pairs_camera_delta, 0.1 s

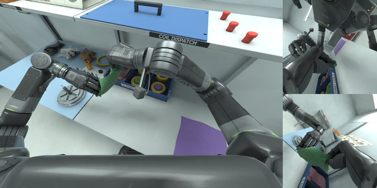R -102 -109 384, -36 5 93, -84 -46 -30, 0, tips 14 42 123, 22 50 126, 3 50 126, -12 47 122, -27 49 109. L -213 -10 460, 55 42 72, -73 -20 66, 0, tips 14 -50 121, 23 -51 126, 3 -51 127, -12 -47 122, -27 -49 109. Base. Head 0 54. Camera 575, 0 -55 -83

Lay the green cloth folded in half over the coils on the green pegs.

R: position x=+5 y=-5 z=-6 rotation rx=+4.5 ry=+1.7 rz=-2.9 thumb thumb_x=+10 thumb_y=+48 thumb_z=-36 index index_x=-5 index_y=-31 index_z=-19 middle middle_x=+3 middle_y=-18 middle_z=-10 ring ring_x=+0 ring_y=+0 ring_z=+0 little little_x=+0 little_y=+0 little_z=+0 | L: position x=+10 y=+15 z=+14 rotation rx=+5.4 ry=+0.9 rz=+4.8 grip=+1 thumb thumb_x=+10 thumb_y=-40 thumb_z=-32 index index_x=-6 index_y=+34 index_z=-20 middle middle_x=+3 middle_y=+19 middle_z=-11 ring ring_x=+0 ring_y=+0 ring_z=+0 little little_x=+0 little_y=+0 little_z=+0 | base forward=+0 left=+0 turn_left=+0.0 | head pan=-0.1 tilt=+0.0
